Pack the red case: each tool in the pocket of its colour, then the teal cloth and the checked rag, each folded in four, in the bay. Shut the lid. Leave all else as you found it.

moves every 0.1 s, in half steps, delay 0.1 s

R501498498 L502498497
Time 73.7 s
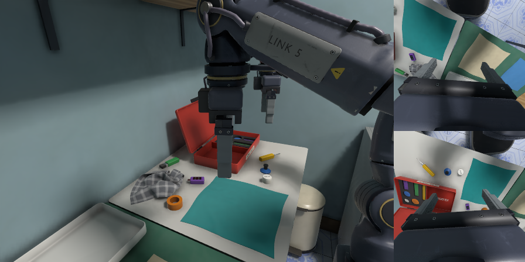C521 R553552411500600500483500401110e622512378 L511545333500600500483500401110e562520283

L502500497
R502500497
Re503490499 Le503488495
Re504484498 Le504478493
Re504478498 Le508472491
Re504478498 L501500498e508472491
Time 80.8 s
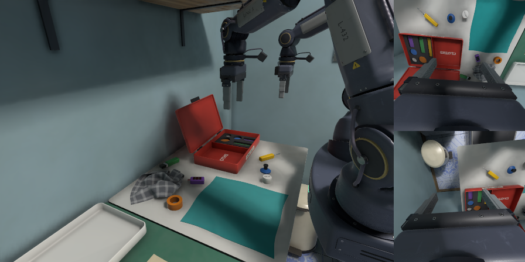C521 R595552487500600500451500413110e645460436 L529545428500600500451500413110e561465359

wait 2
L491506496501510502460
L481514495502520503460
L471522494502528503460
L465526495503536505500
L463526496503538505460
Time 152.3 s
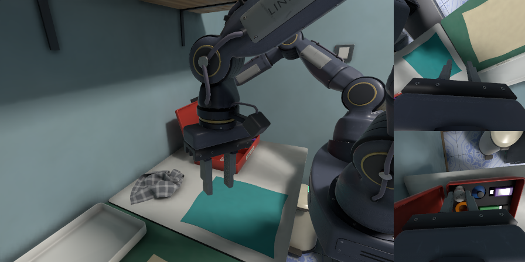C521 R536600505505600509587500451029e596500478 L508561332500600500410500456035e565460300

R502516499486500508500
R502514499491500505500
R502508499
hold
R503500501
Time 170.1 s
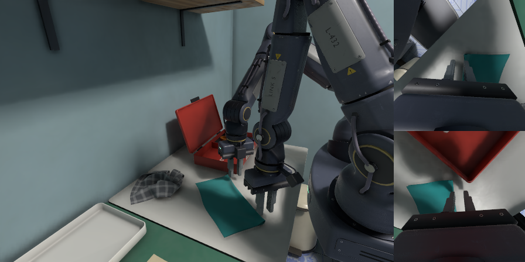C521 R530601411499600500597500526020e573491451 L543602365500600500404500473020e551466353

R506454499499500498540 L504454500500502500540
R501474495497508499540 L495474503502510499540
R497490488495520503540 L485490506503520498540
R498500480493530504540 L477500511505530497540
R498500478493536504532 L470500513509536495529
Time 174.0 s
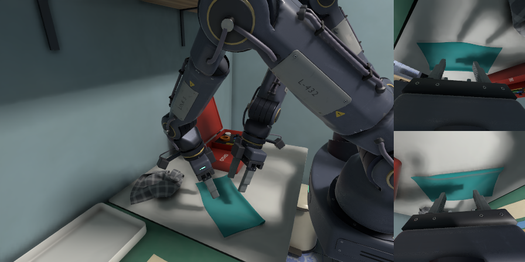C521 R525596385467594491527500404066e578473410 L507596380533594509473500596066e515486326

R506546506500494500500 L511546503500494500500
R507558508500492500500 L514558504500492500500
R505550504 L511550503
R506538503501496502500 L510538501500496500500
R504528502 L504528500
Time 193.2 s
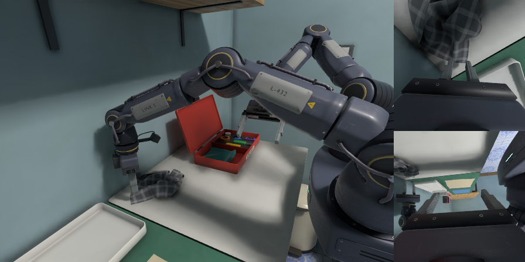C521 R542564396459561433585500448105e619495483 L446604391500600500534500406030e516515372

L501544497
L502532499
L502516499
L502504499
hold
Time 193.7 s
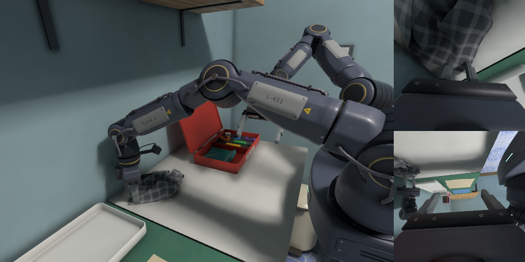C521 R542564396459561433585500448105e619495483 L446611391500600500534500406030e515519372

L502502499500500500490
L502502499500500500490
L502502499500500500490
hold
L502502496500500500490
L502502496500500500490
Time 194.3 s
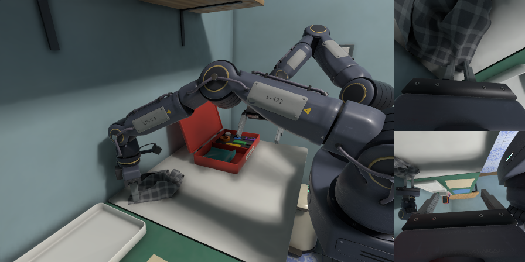C521 R542564396459561433585500448105e619495483 L446611391500600500534500406011e515519372

L502502496500500500495
L503502498500500500495
L503502498500500500495
hold
hold
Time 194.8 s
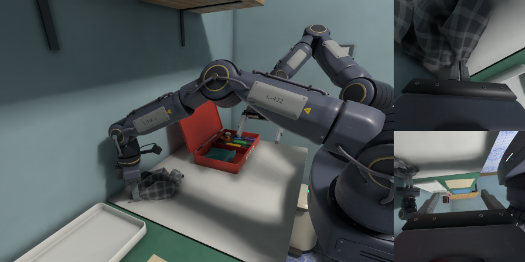C521 R542564396459561433585500448105e619495483 L446611391499600500534500406002e515519373

L501502497502500499495
hold
hold
hold
hold
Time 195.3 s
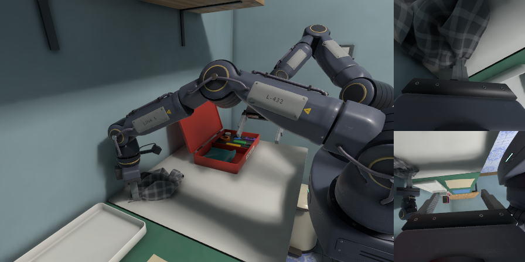C521 R542564396459561433585500448105e619495483 L446611391500600501534501406000e515519372

hold
hold
L503498498
L503496498
L501492497
L501492497
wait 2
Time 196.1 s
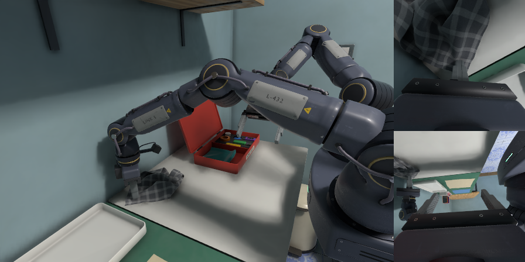C521 R542564396459561433585500448105e619495483 L446610391500600501534500406000e515518372

hold
L501480497
L498460497500502500530
L494452494500510500500
L490456492500518500500
L489466490500522500500
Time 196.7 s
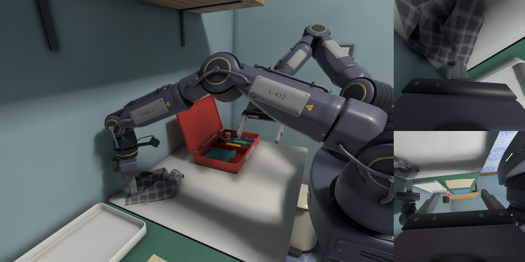C521 R542564396459561433585500448105e619495483 L444602390500600500528500404000e515514371

L491472489500518500500
L496484493
hold
hold
hold
hold
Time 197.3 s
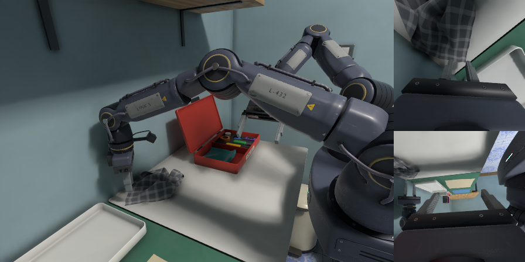C521 R542564396459561433585500448105e619495483 L443599389500600500520500402030e514513369

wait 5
L502520499500504500500
L501544502500506500500
L501554502500506500500
L499546503501506502500
L501534502
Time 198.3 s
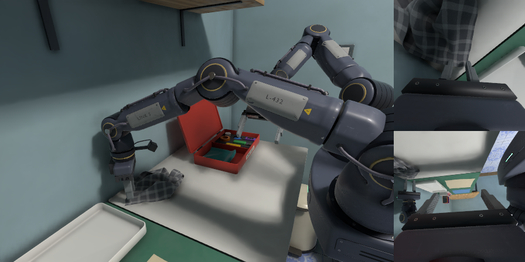C521 R542564396459561433585500448105e619495483 L443609389500600500516500401030e513518369

L502526499
L502514499
hold
L502504499500500500490
L502504499500500500490
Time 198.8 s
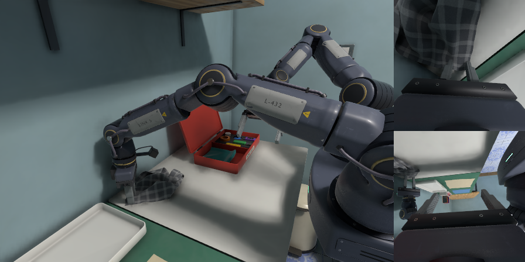C521 R542564396459561433585500448105e619495483 L443611390500600500515500401030e512520370

L502504499500500500490
L502504499500500500490
L503504498500500500490
L503504498500500500490
L503504498502500499490
hold
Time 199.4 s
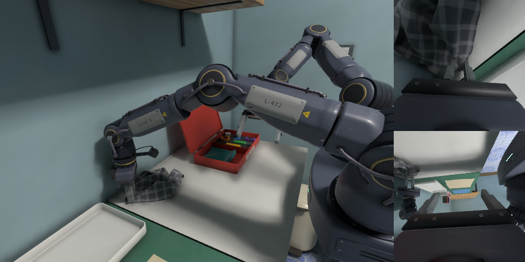C521 R542564396459561433585500448105e619495483 L443611390499600500515500401020e512521370

hold
hold
hold
L502504499500498500492
L502504499500498500495
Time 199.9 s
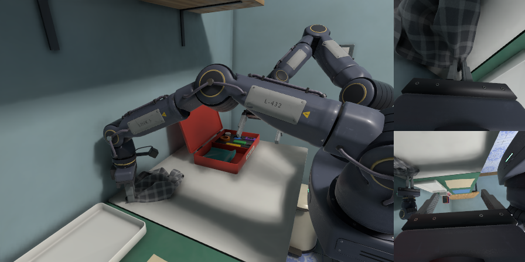C521 R542564396459561433585500448105e619495483 L443611390500600500516500401005e512521370

hold
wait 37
L503502498
L503498498
L503494498
hold
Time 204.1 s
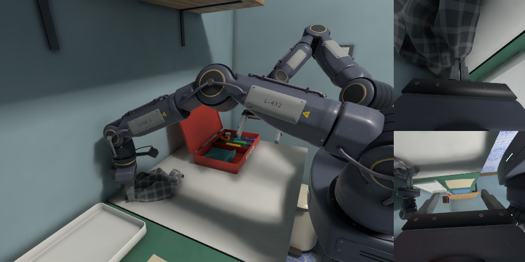C521 R542564396459561433585500448105e619495483 L443611389500600500516500401003e512520370

L502494499
hold
hold
hold
hold
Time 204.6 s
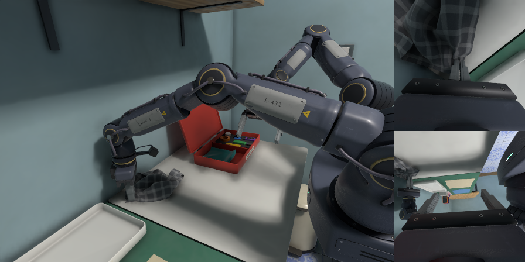C521 R542564396459561433585500448105e619495483 L443610390500600500516500401003e512520370

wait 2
L510474497500494500500
L517446493500486500500
L526416489500478500500e531434509
L532402488500472500500
L538396489500470500500
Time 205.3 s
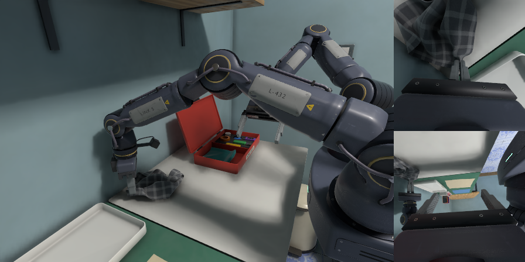C521 R542564396459561433585500448105e619495483 L446598388500600500527500404003e519507371

L540398486499470498500
L550402482499472498500
L559410479499472498500
L574420475500470500500
L582428470500466500500e579426493
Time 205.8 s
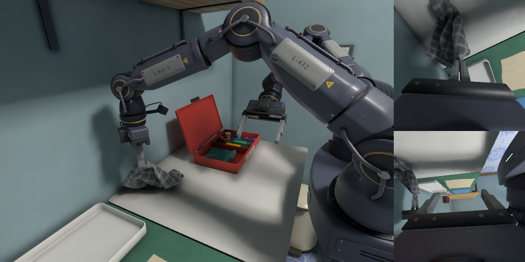C521 R542564396459561433585500448105e619495483 L459574384500600500551500414003e534485369

L588440469499468498500e583434491
L593446468499470498500e584438485
L596450466499472498500e586442477
L598450465499472498500e589446473
L596450466499472498500e588454469
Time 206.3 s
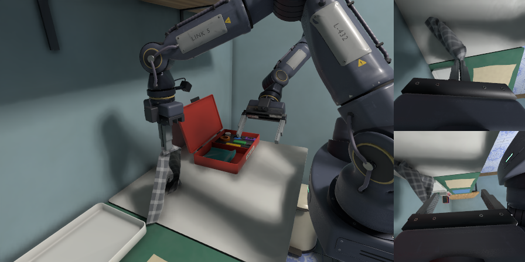C521 R542564396459561433585500448105e619495483 L482559377500600500572501431003e556469364

L596448466500470500500
L595450467500468500500
L590446468499468498500
L580438471499470498500
L571426474499470498500e584488469
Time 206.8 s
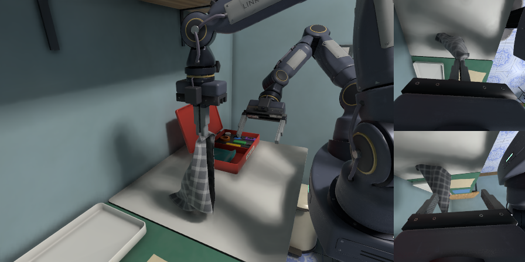C521 R542564396459561433585500448105e619495483 L506546369500600501588501453003e580460353

L557414478497468499500
L544404484497468499500
L531414489499472498500
L521434492499478498500
L510462494
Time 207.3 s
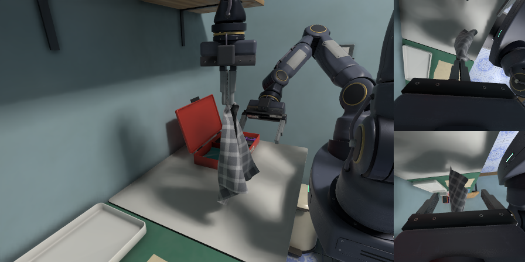C521 R542564396459561433585500448105e619495483 L517525366500600501597500477003e594459349

hold
hold
hold
hold
hold
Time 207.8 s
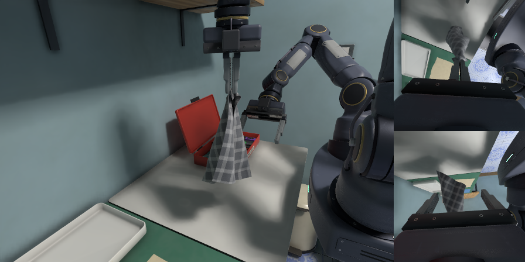C521 R542564396459561433585500448105e619495483 L518522365500600500598500480003e594460349

hold
hold
hold
hold
hold
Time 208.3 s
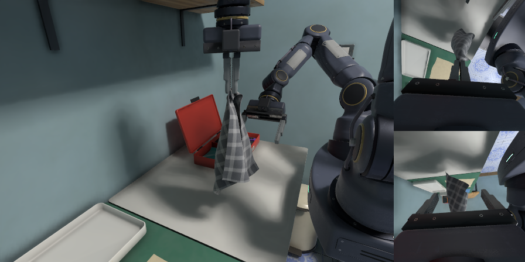C521 R542564396459561433585500448105e619495483 L518522365500600500598500480003e594460349

hold
hold
hold
hold
hold
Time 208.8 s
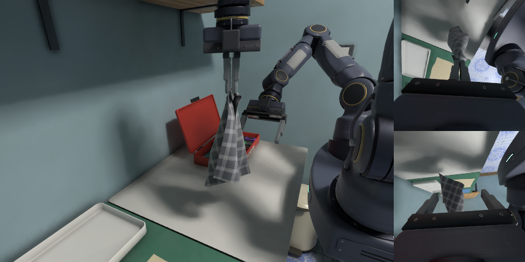C521 R542564396459561433585500448105e619495483 L518522365500600500598500480003e594460349

hold
hold
hold
hold
hold
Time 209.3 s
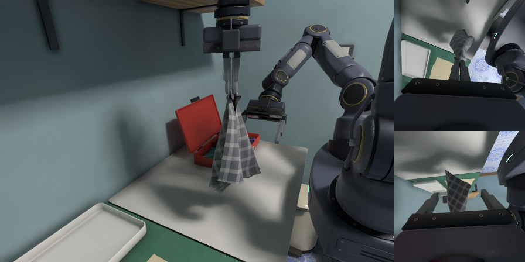C521 R542564396459561433585500448105e619495483 L518522365500600500598500480003e594460349

hold
hold
hold
hold
hold
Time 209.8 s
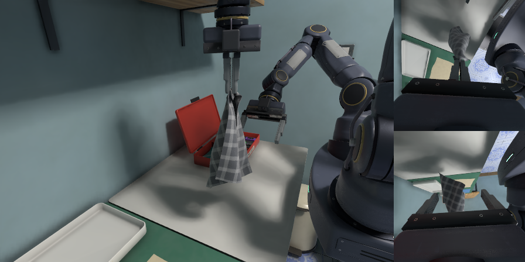C521 R542564396459561433585500448105e619495483 L518522365500600500598500480003e594460349

hold
hold
hold
hold
hold
